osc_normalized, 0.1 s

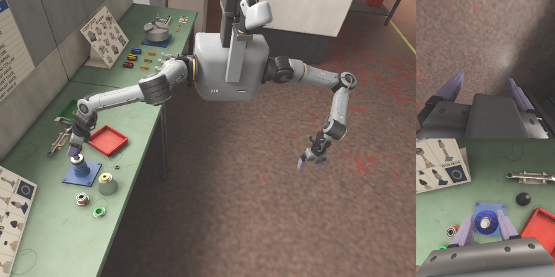R 294 -713 1081, 2 -48 -88, -100 -5 0, 50. L 298 444 917, 0 0 -100, 0 -100 0, 94. Base. Camera 1147 -259 2043, -68 12 -72, 9 99 8

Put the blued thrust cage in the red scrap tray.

[-0.002, 0.001, 0.114, 0.000, 0.000, 0.000, 0.15, 0.000, 0.000, 0.000, 0.000, 0.000, 0.000, -1.00, 0.000, 0.000, 0.000]
